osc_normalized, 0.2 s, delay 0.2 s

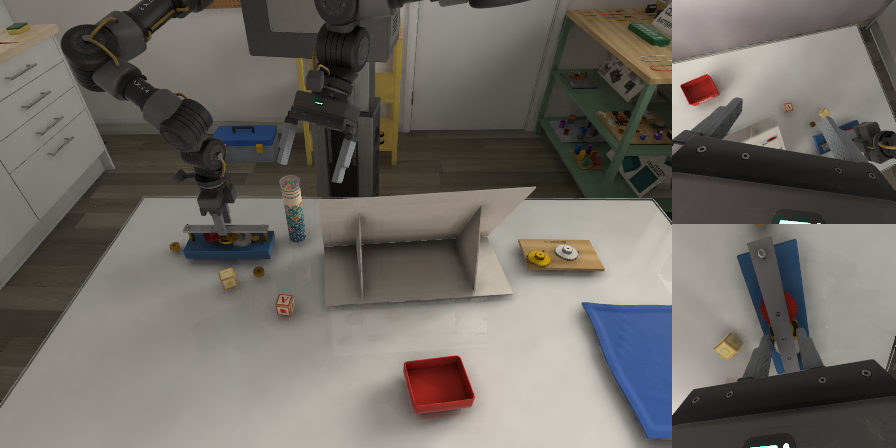R 439 -164 84, 0 0 -100, -97 -23 0, 35. L 530 116 348, 56 -17 -81, -30 -95 0, 110. Base. Camera 1126 356 758, -72 -24 -65, -27 96 -5

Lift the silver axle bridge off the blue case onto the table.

[-0.004, 0.001, 0.004, 0.000, 0.000, 0.000, 0.68, 0.000, 0.000, 0.000, 0.000, 0.000, 0.000, -1.00, 0.000, 0.000, 0.000]
